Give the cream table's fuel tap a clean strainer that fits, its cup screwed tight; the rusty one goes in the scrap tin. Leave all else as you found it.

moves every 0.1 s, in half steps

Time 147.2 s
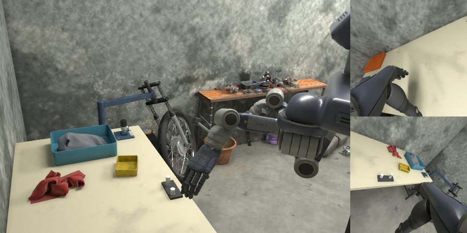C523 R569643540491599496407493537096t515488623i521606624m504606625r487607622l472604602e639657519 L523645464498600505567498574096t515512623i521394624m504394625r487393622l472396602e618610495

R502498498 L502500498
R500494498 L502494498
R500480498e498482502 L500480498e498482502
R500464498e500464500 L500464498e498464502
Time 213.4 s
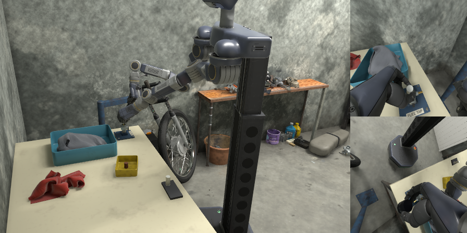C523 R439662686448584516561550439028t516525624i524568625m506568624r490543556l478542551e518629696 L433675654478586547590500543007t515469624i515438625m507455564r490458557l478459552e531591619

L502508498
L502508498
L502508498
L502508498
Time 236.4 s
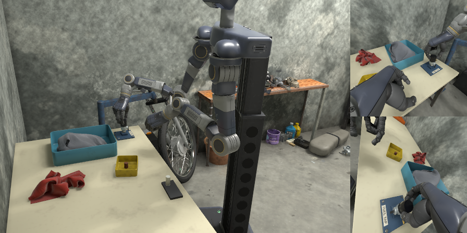C523 R433676655500600500456501410028t514525624i523568625m506568624r490541558l479540552e512639668 L478666615490586551598500520021t514478625i515428625m506457574r490460566l479461559e559645536

R502498498500604500500
R502498498500604500500r499501499l500501499
R504498498500604502500
R504498498500604502500
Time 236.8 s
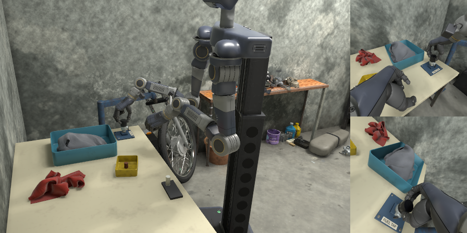C523 R433676655501600500405501468028t514526624i523568625m506569624r490542557l478542551e529645659 L478666615490586551598500520021t514478625i515428625m506457574r490460566l479461559e559645536

R502498498500600500500
R502498498500600500500e515502470
R502498498502602502500
R504498498502602500500e473496473
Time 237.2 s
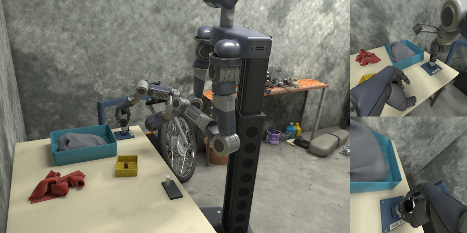C523 R433676654500600500406501534028t515526624i523568625m506569624r490542556l478542551e533646654 L478666615490586551598500520021t514478625i515428625m506457574r490460566l479461559e559645536

R504498500500604500500
R502498500500604500500
R502498500502604500500
R504498500502602500500
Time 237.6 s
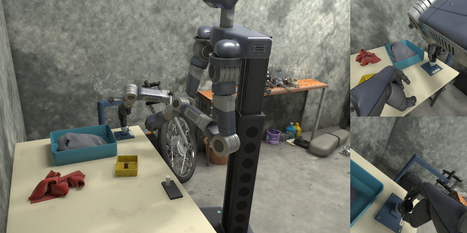C523 R433676654500600500458500591028t515526624i524569625m506569624r490542556l478542551e520643647 L478666615490586551598500520021t514478625i515428625m506457574r490460566l479461559e559645536

R504498500500602500500
R502498500500602498500
R504498500500602498500
R504498500500598500500
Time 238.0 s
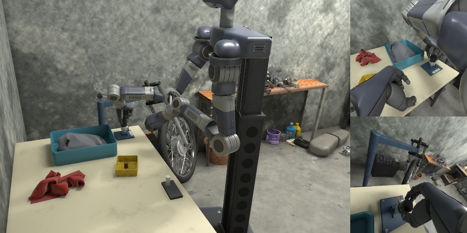C523 R433676654500600500543500590028t516526624i524569625m506568624r490542556l478542551e501632638 L478666615490586551598500520021t514478625i515428625m506457574r490460566l479461559e559645536

R504498500500584500500
R504498500500562500500
R506498500500532500500
hold
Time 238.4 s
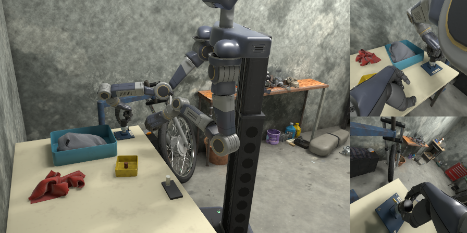C523 R432676654500600500573499568028t516525624i524569625m506568624r490542556l478542551e490623637 L478666615490586551598500520021t514478625i515428625m506457574r490460566l479461559e559645536

hold
R504498500500500500500
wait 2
Rt500526491r500501499
Rt500520494i499489497m500492497
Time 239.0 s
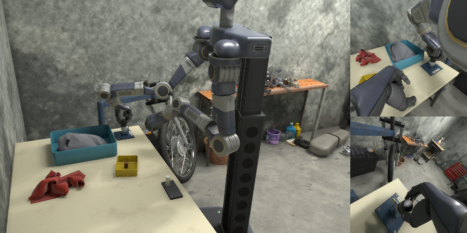C523 R432676654501600500574499567028t516525624i524569625m506568624r490542556l478542551e490622637 L478666615490586551598500520021t514478625i515428625m506457574r490460566l479461559e559645536

R504498500500496502500t500507498i500496499m500497499r500501500
Rt500499500i500501500m500501500r500499501
R504498500500496500500t500498500i499502500m500502500
R504498500500492500500t500498500i499504500m500504500
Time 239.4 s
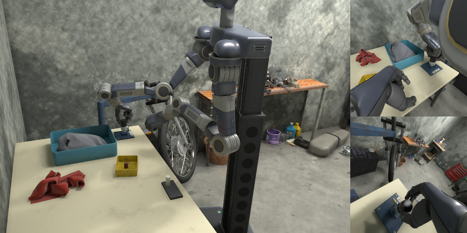C523 R433676654500600500573500569032t517523624i524570625m506569624r490542557l478542551e490623637 L478666615490586551598500520021t514478625i515428625m506457574r490460566l479461559e559645536

R502500500500470500500t500497500i500504500m500504500
R502500500500444500500t499495500i500505500m500505500r500500502l500499504
R502500500500420502500m500504501r500499506l500499503
R502498500500406502500t499498500l501498506
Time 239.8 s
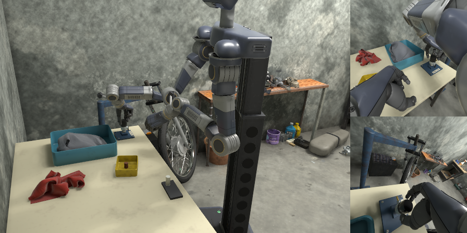C523 R433676655500600500540500592042t516518624i523575625m506575625r490541559l478541554e499631638 L478666615490586551598500520021t514478625i515428625m506457574r490460566l479461559e559645536

R502498500500400500500l501499504
R502500500500398500500t499500500r500500502l500500503
R502500500500398500500r500500502l500500502
R502498500500398500500r500500502
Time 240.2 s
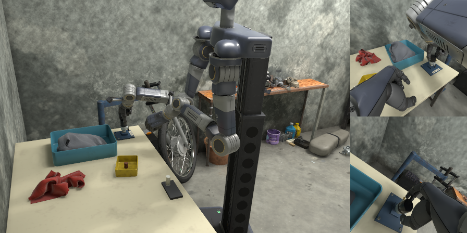C523 R433676654500600500455500589044t515517624i523576625m506576625r490541564l478540558e518642646 L478666615490586551598500520021t514478625i515428625m506457574r490460566l479461559e559645536

R502498500500400500500r500500502
R502498500500400500500
R502498500500400500500
R502500502500402502500
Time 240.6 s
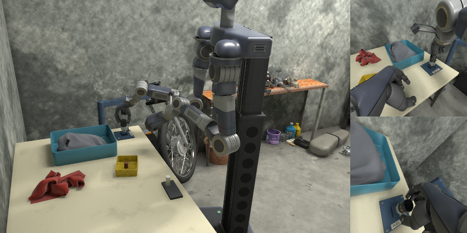C523 R433676654501600500406501533044t515517624i523576625m506576625r490541566l478539559e532646652 L478666615490586551598500520021t514478625i515428625m506457574r490460566l479461559e559645536

R502500502500404502500e511502524
R500498500500404500500e489498536
R500500502500402500500
R502500502498400500500
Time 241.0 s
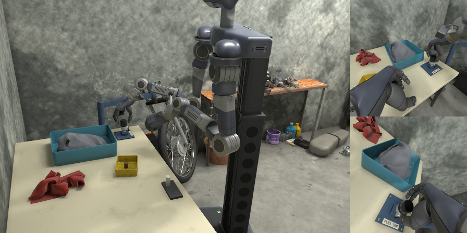C523 R433676654500600501408500460044t515517624i523576625m506576625r490541566l478539559e531645658 L478666615490586551598500520021t514478625i515428625m506457574r490460566l479461559e559645536

R502500502498398500500e435482542
R502498502500398500500
R502498502500398500500
R502498500500398500500
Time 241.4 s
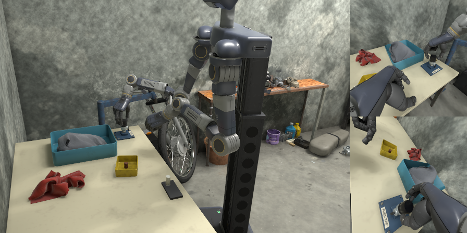C523 R433676654500600500463500407044t515517624i523576625m506576625r490541566l478539559e515640667 L478666615490586551598500520021t514478625i515428625m506457574r490460566l479461559e559645536

R502498500500398500500
R502498498500398498500
R502498500500398500500
R502498500500400500500
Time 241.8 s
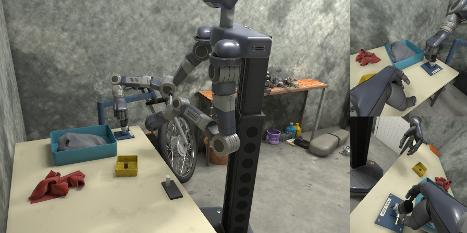C523 R433676655500600500540500408044t515517624i523576625m506576625r490541566l478539559e496627673 L478666615490586551598500520021t514478625i515428625m506457574r490460566l479461559e559645536

R502498498500412500500
R502496498500428500500
R504498500500456500500
R502498500
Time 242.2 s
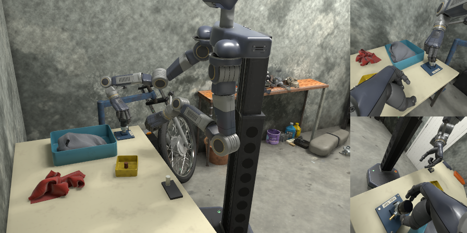C523 R433676655500600500575500434044t515517624i523576625m506576625r490541566l478539559e484616671 L478666615490586551598500520021t514478625i515428625m506457574r490460566l479461559e559645536

hold
hold
Rt500502500i500498500m500497500
Rt500511500i500490500m500489500
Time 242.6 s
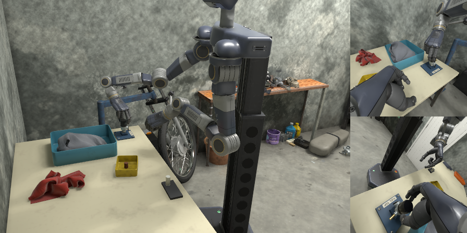C523 R433676655500600500575500434041t515518624i523575625m506574625r490541566l478539559e484616671 L478666615490586551598500520021t514478625i515428625m506457574r490460566l479461559e559645536

Rt500512500i500489500m500488500
Rt500511500i500489500m500493500
Rt500503499i500499500m500497499
Rt501518495i499493498m500491496r500500499l501500499
Rt503531489i498487495m499485493r500500497l501500497
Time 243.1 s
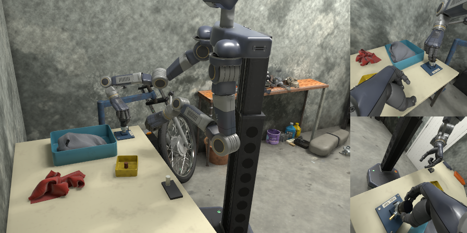C523 R433676655500600500575500434031t515522625i524568626m506568626r490541566l478539559e484616671 L478666615490586551598500520021t514478625i515428625m506457574r490460566l479461559e559645536

Rt504537485i498483494m499482492
Rr500500497
R504498498500522500500t504537486i498482495m500481492r500500497l500500498
R504498496500550500500t503531489i498485495m500483493l500500498
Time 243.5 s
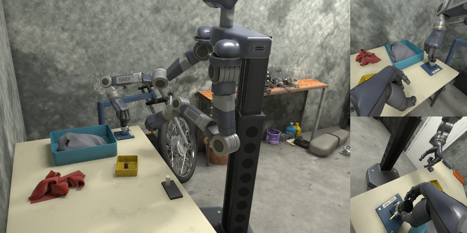C523 R433676655500600500571500429028t516525624i524567625m506567625r490541562l479539556e485617671 L478666615490586551598500520021t514478625i515428625m506457574r490460566l479461559e559645536

R504498496500574502500t502526492i498488497m500485495r500500497l500501498
R502500498500592502500t502529490i497487496m499485494l500501498
R502500498500598500500t503532488i497486495m499483493r500501497l500501498
R502500498500600500500t503534487i497484495m499482493l500501498
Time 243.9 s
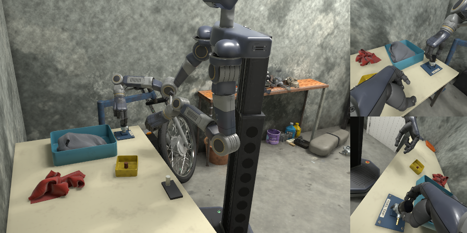C523 R433676655500600500522500403028t515524624i524567625m506567626r490540559l479540553e500631673 L478666615490586551598500520021t514478625i515428625m506457574r490460566l479461559e559645536

R502500498500600500500t504534487r500501498l500501498
R502500498500600500500t504535487m500482492
R502500498500600500500r500501499
R502500500500600500500
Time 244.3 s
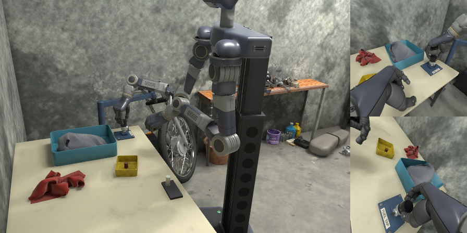C523 R433676654500600500440500420028t515525624i524567625m506567626r490542557l478542551e519642665 L478666615490586551598500520021t514478625i515428625m506457574r490460566l479461559e559645536

R502500500500600500500
R504500498502600500500
R504500498502598500500t504533487r499501499
R504500500500596500500
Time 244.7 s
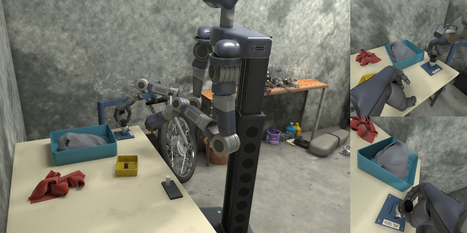C523 R433676654500600500401500483028t515525624i524567625m506568626r490542556l478542551e532646657 L478666615490586551598500520021t514478625i515428625m506457574r490460566l479461559e559645536

R504500500500596500500e507502476
R504500498500598498500
R504500498502600498500
R504500498502602498500
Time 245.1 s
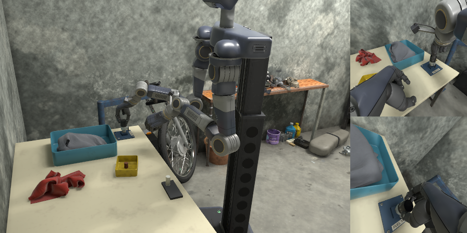C523 R433676655499600499416500555028t516525624i524568626m506568626r490543556l478542551e531646653 L478666615490586551598500520021t514478625i515428625m506457574r490460566l479461559e559645536

R504500498500602498500
R504500500500600498500e419476461
R504500500500600496500
R504500498500600498500t502530490i498484495m499483494
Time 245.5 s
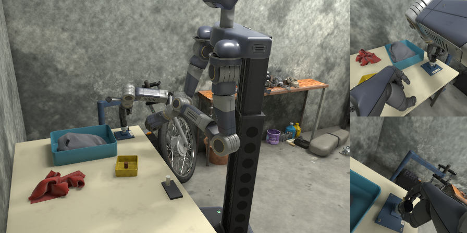C523 R433676655499600500469500595028t516525624i524568626m506568625r490543556l478542551e514641646 L478666615490586551598500520021t514478625i515428625m506457574r490460566l479461559e559645536

R504498498500592498500t502533487i497482494m499482492
R504498498500580498500m499481492
R504500498500568500500m500481492
R506498498498558500500t506533488
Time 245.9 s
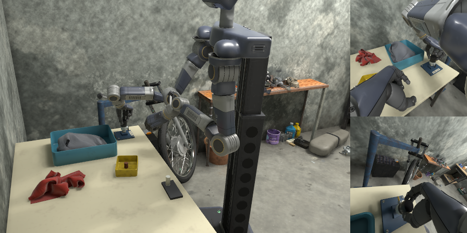C523 R432676655500600501540499592027t511525624i524567625m506568626r490543556l478542551e499631640 L478666615490586551598500520021t514478625i515428625m506457574r490460566l479461559e559645536

R508498498498550500500
R508498496498542498500t510532488i497485495
R506498496498534498500
R506498496498530500500t512531489m498482493
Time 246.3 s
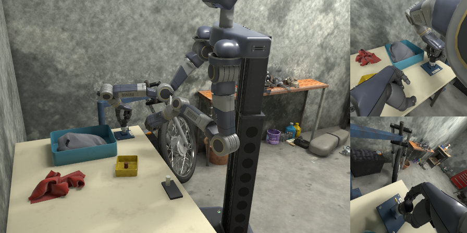C523 R432676655500600501564499576027t509525624i525566625m508568626r490543556l478542551e492625638 L478666615490586551598500520021t514478625i515428625m506457574r490460566l479461559e559645536

R508498496498520500500
Rt515530490i497487496
R506498496498504500500
Rt517530490
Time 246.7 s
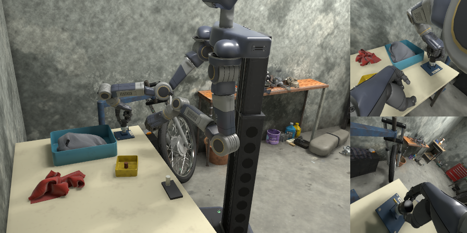C523 R432676655500600500572500569026t508525624i525565625m507568626r490543556l478542551e490623638 L478666615490586551598500520021t514478625i515428625m506457574r490460566l479461559e559645536

hold
R506498496500488500500t518529490
R506498496500468500500m498483493
R504498496498470500500t517530489
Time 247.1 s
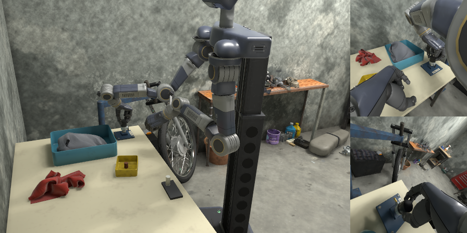C523 R433676655501600501561499579027t513525624i525566625m506566625r490543556l478542551e493626638 L478666615490586551598500520021t514478625i515428625m506457574r490460566l479461559e559645536

hold
Ri496484495m500485494
hold
Rt511528490i496485495m500487494
R502498498500500502500t505513497i498493498m500494498
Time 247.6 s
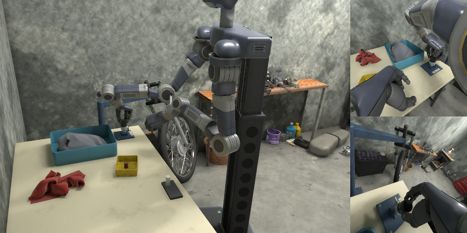C523 R433676654501600500559499581027t515525624i525567625m506566625r490543556l478542551e494627638 L478666615490586551598500520021t514478625i515428625m506457574r490460566l479461559e559645536

Rt500499500i501500500m499500500
Rt500498500i500502500m499501500
Rt501497500i500503500m500503500
Rt501497500i499504500m500504500
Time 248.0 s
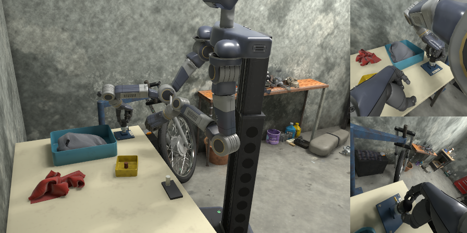C523 R433676654500600501559499581033t514522624i526570626m505569626r490543556l478542551e494627638 L478666615490586551598500520021t514478625i515428625m506457574r490460566l479461559e559645536

Rt501492500i499509500m500509500r500499502l500499501
R500490502498492500500t500492500i499510500m501510500r500498506l501498505
R502478502498484500500t500494500i499507500r500499505l500499504
R504470500500478500500t500498500i499502500r500499503l500499503
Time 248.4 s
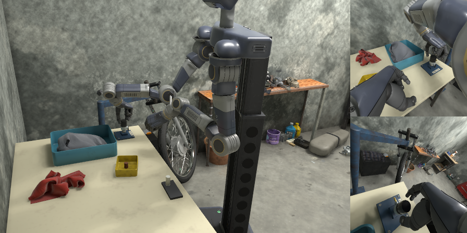C523 R433674654500600500554500584050t515514624i524580626m506579626r490541560l478540555e495628639 L478666615490586551598500520021t514478625i515428625m506457574r490460566l479461559e559645536

R504462498500472500500r500500502l500500502
R510458498502468502500r500500502e528518489
R518460501502468504500r500500502l501500502e541524483
R528468501504474512500r500500502e552532498
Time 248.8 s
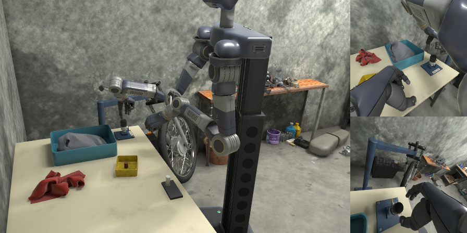C523 R435665654499600500533500594051t515514624i524580626m506580626r490541563l478540557e502633637 L478666615490586551598500520021t514478625i515428625m506457574r490460566l479461559e559645536

R536476499507478520500r500500502l501500502
R542480499507480524500r500500502
R544482499507480524500
R542484499505480524500r500499501l500499501
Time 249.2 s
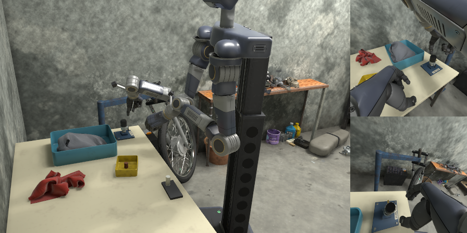C523 R444660654479598504515499599051t515514624i524580626m506580626r490541565l479540559e518641641 L478666615490586551598500520021t514478625i515428625m506457574r490460566l479461559e559645536

R542484501505482526500r500499501
R540484501503482526500
R538486499501482522500
R532490499501486518500
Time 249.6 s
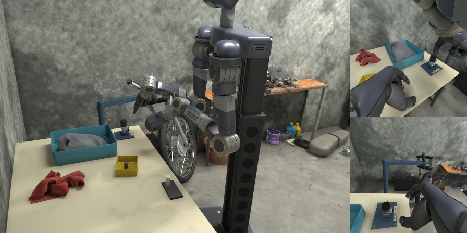C523 R450657654463593502503499600051t515514624i524580626m506580626r490540566l478539560e535646649 L478666615490586551598500520021t514478625i515428625m506457574r490460566l479461559e559645536

R522492501502490514500
R512496500
R504498500500498502500
hold
